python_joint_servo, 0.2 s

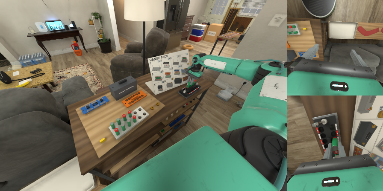R joints 102 77 -117 73 -83 76 -104, 535 -691 85, 0 0 -100, 99 15 0, 20. L joints 151 69 -123 123 120 -100 50, 405 349 367, 0 0 -100, 0 100 0, 110. Torso joints 625. Base. Head -28 45. Camera 126 -39 599, 63 -33 -71, -46 -89 0
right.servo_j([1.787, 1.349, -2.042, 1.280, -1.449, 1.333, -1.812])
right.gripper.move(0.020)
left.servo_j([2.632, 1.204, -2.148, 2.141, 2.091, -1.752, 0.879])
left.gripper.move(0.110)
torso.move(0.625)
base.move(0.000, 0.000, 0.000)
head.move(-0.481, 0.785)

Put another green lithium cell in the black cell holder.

right.servo_j([1.775, 1.346, -2.043, 1.275, -1.446, 1.320, -1.815])
right.gripper.move(0.010)
head.move(-0.479, 0.785)
